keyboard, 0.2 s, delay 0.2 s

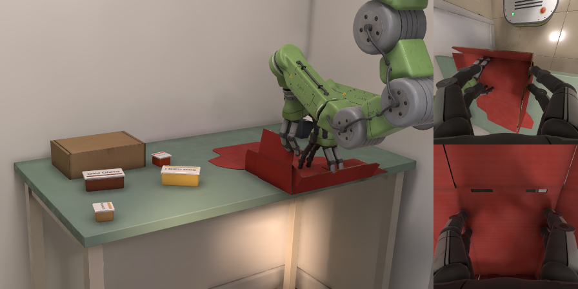R 352 619 1751, 0 100 0, 56 0 -83, 126, tips 18 -74 147, 18 74 147, -18 74 146, -18 -74 147. L 274 474 1593, 32 93 20, -78 37 -49, 86, tips 18 51 147, 18 -51 147, -18 -51 147, -18 51 146. Base. Camera 634, 1 30 96, 100 -3 0

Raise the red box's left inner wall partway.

R> x9 L> x1
